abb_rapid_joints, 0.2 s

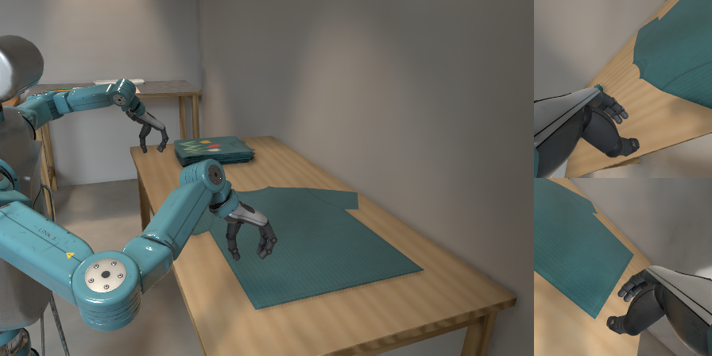R joints 71 49 -51 108 -131 85 -134, 575 -258 150, 0 0 -100, 100 0 0, 41, tips 15 19 124, 21 75 125, 4 76 125. L joints 88 83 -65 119 65 -85 48, 470 435 199, -10 10 -99, -96 -28 7, 41, tips 15 -19 124, 21 -75 126, 4 -75 125. Torso joints 246. Base. Camera 282 -1044 649, 36 86 -36, 93 -38 3
T_ROB_R: MoveAbsJ [70.8,49.4,-50.6,108.0,-131.1,85.1,-134.3], vmax, fine, tool0;
T_ROB_R: g_MoveTo 41.0;
T_ROB_R: Set_thumb [15.3,19.3,124.0];
T_ROB_R: Set_index [21.1,75.0,125.4];
T_ROB_R: Set_middle [4.2,75.6,125.1];
T_ROB_L: MoveAbsJ [87.8,83.0,-65.0,118.6,65.2,-85.4,47.8], vmax, fine, tool0;
T_ROB_L: g_MoveTo 41.0;
T_ROB_L: Set_thumb [15.4,-19.2,124.1];
T_ROB_L: Set_index [21.2,-75.0,125.6];
T_ROB_L: Set_middle [4.2,-75.5,125.1];
Set_torso [246.3];
Set_base [0.0,0.0,0.0];

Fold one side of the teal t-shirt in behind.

T_ROB_R: MoveAbsJ [69.6,48.0,-51.9,105.0,-133.1,82.2,-135.0], vmax, fine, tool0;
T_ROB_R: g_MoveTo 42.0;
T_ROB_R: Set_thumb [15.4,18.3,124.1];
T_ROB_R: Set_index [21.0,75.3,125.2];
T_ROB_R: Set_middle [4.2,74.7,124.7];
T_ROB_L: MoveAbsJ [85.1,81.8,-65.7,121.3,64.7,-79.1,48.3], vmax, fine, tool0;
T_ROB_L: g_MoveTo 42.1;
T_ROB_L: Set_thumb [15.5,-18.2,124.1];
T_ROB_L: Set_index [21.5,-75.3,125.7];
T_ROB_L: Set_middle [4.2,-74.6,124.7];
Set_base [0.1,0.0,0.0];
